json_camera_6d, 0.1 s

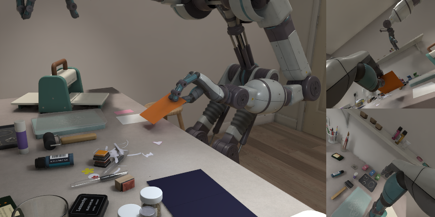R -333 -286 914, 0 96 29, -80 17 -57, 119, tips 21 -14 152, 30 130 154, 6 130 155. L 41 -35 1016, -80 50 -34, 28 81 52, 0, tips 22 -47 153, 30 -63 154, 6 -64 154. Camera 1107, 0 -96 -29
{"right": {"position": [-0.333, -0.286, 0.914], "rotation": [0.597, 0.237, -0.766, -0.802, 0.174, -0.571], "gripper": 0.119, "thumb": [0.021, -0.014, 0.152], "index": [0.030, 0.130, 0.154], "middle": [0.006, 0.130, 0.155]}, "left": {"position": [0.041, -0.035, 1.016], "rotation": [-0.532, -0.315, 0.786, 0.283, 0.809, 0.516], "gripper": 0.000, "thumb": [0.022, -0.047, 0.153], "index": [0.030, -0.063, 0.154], "middle": [0.006, -0.064, 0.154]}}

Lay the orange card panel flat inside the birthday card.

{"right": {"position": [-0.333, -0.286, 0.914], "rotation": [0.597, 0.238, -0.766, -0.802, 0.174, -0.571], "gripper": 0.119, "thumb": [0.021, -0.014, 0.152], "index": [0.030, 0.130, 0.154], "middle": [0.006, 0.130, 0.155]}, "left": {"position": [0.041, -0.033, 1.008], "rotation": [-0.532, -0.315, 0.786, 0.282, 0.809, 0.515], "gripper": 0.000, "thumb": [0.022, -0.054, 0.150], "index": [0.030, -0.057, 0.152], "middle": [0.006, -0.062, 0.153]}}
